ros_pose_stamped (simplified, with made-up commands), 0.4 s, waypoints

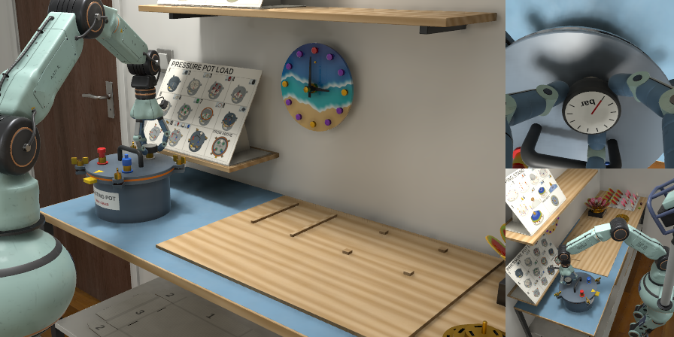R 547 243 177, 0 -1 -100, -25 -97 1, 44, tips 0 -29 146, 29 10 146, -22 21 146. Base. Camera -556 -1195 658, 70 65 -29, 68 -74 0
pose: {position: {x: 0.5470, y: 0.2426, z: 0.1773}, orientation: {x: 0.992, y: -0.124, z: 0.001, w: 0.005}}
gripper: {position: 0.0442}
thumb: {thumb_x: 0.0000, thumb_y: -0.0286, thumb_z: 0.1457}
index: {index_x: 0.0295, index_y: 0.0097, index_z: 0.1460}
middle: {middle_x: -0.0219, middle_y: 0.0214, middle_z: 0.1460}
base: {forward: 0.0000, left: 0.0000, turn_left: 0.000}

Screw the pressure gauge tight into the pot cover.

pose: {position: {x: 0.5487, y: 0.2418, z: 0.1973}, orientation: {x: 0.998, y: -0.066, z: 0.002, w: 0.007}}
gripper: {position: 0.0670}
thumb: {thumb_x: 0.0000, thumb_y: -0.0422, thumb_z: 0.1468}
index: {index_x: 0.0366, index_y: 0.0187, index_z: 0.1468}
middle: {middle_x: -0.0346, middle_y: 0.0255, middle_z: 0.1461}
base: {forward: 0.0001, left: 0.0001, turn_left: 0.000}
